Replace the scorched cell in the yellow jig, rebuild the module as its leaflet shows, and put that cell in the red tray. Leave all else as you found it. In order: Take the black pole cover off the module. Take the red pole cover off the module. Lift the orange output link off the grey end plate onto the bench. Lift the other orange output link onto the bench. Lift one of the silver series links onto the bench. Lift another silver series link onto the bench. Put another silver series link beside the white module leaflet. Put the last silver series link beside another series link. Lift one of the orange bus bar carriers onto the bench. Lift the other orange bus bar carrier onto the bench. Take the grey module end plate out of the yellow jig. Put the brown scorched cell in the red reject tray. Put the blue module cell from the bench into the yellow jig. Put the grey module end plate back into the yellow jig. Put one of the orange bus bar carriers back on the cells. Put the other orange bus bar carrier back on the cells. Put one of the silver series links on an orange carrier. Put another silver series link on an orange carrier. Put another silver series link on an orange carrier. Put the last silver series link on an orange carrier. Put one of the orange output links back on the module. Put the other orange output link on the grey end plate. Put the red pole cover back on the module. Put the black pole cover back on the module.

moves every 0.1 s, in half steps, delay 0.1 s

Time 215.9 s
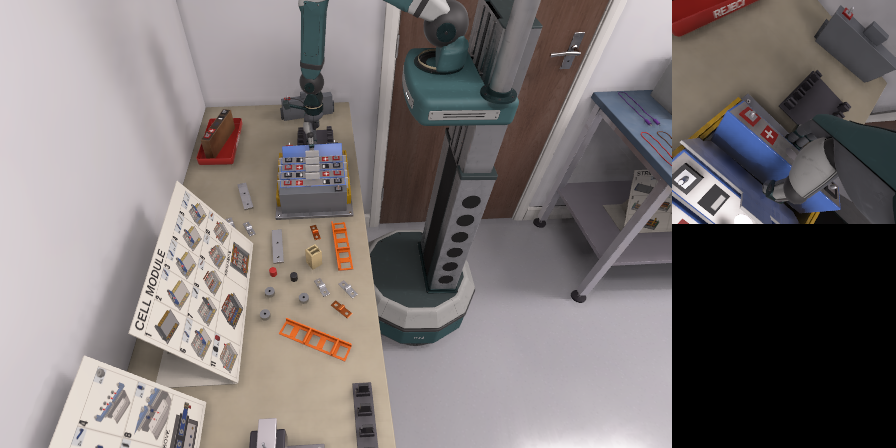C547 R476716533505580440494560580050t515518624i521583626m504583625e495571540

hold
hold
Ri499499499
hold
hold
hold
Ri500498500
hold
hold
hold
Ri501498500
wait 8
Ri499498501
hold
Rm501498499
hold
hold
Rm500498500
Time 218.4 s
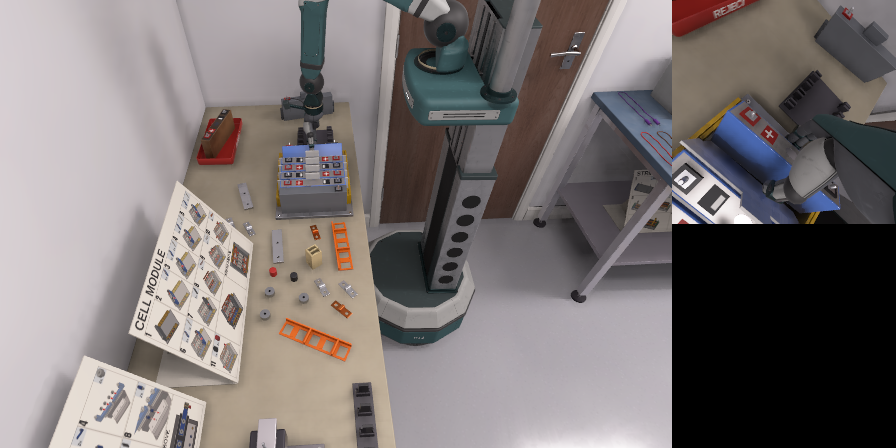C547 R476716533505580440494560580050t515518624i521583626m505583625e495570540

R498498500i500498499
R494494501500504502500
R488494500m499498500
R482496499
R475498498
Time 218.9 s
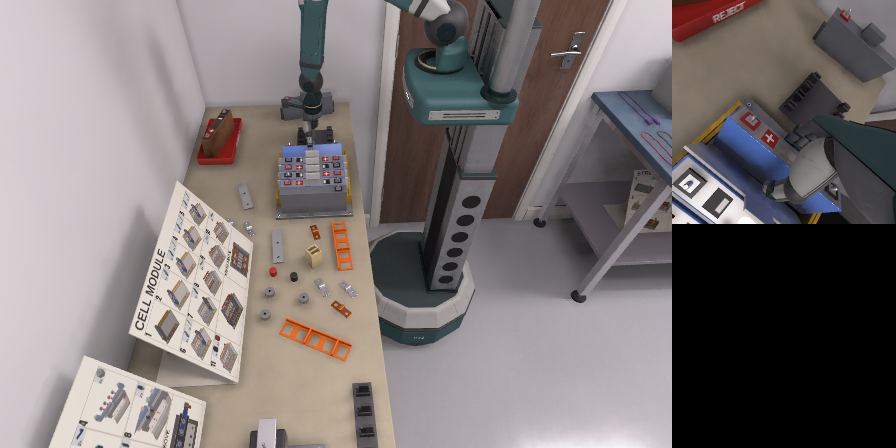C547 R474716534504580440495560580050t515518624i521582625m504583625e496570539

R473498498i501499500m500499500
R475498498
R473498498
R477498495i500499500
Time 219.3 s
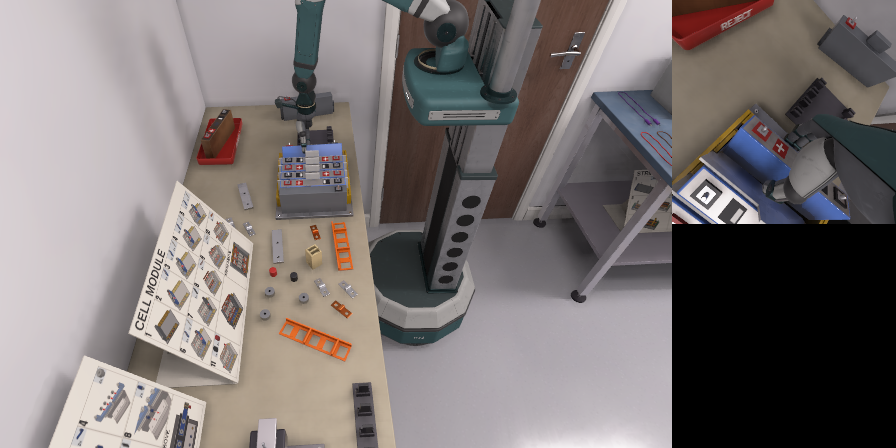C547 R469715533504580440495560580050t515518624i521582625m504583625e495571539

R482494490m501499500
R490492487
R496492484
R500492484
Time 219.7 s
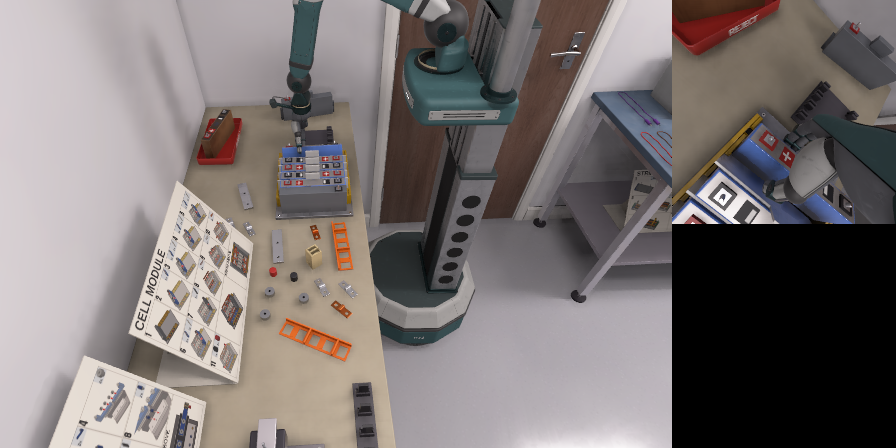C547 R466714531504580440495560580050t515518624i521582625m504583625e495571537

R500494484i500499500
R502494484i500500501
R502496484i500499500m500499500
R502496486i500496500m500496500
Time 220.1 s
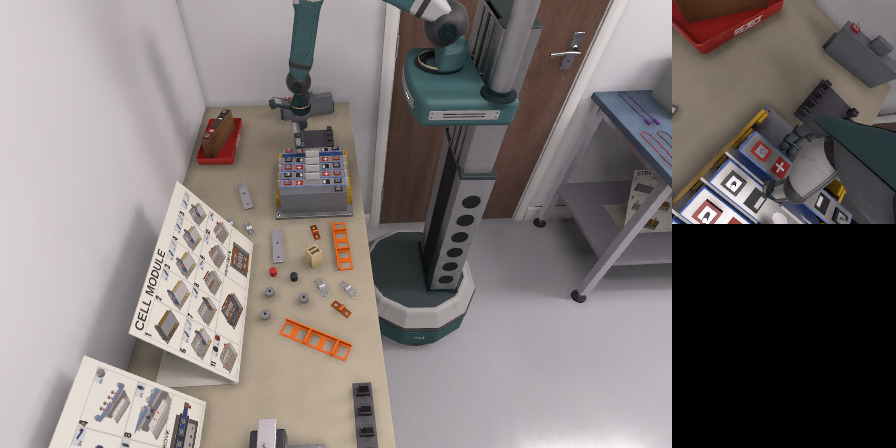C547 R466713527503580440495560580049t515518624i521582626m505582625e495569534

R501498490i500494500m500494500
R501498494
hold
hold
